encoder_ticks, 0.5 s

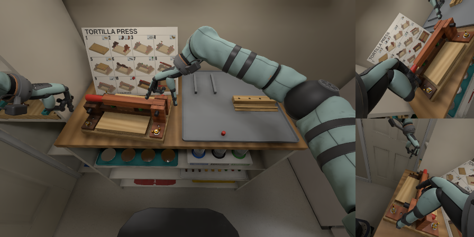R joints 84 32 -58 77 136 -80 13, 470 62 177, -43 14 -89, 26 96 3, 60, tips 13 -10 103, 13 89 104, 5 37 63. L joints 55 111 -49 127 105 -50 35, 422 339 181, 0 1 -100, -94 35 0, 0, tips 17 -37 68, 15 -40 105, 5 -37 62. Torso joints 238. Base. Camera 134 2 506, 62 1 -79, 1 -100 0
3009,2412,1390,2927,3593,1137,2190,60,13,-10,103,13,89,104,5,37,63,2677,3308,1496,3497,3246,1476,2445,0,17,-37,68,15,-40,105,5,-37,62,238,0,0,2048

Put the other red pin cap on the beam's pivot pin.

3009,2409,1390,2919,3596,1134,2187,60,13,-10,104,14,89,104,5,36,63,2678,3301,1496,3492,3246,1471,2446,0,17,-37,68,15,-39,104,5,-37,62,238,-32,0,2047
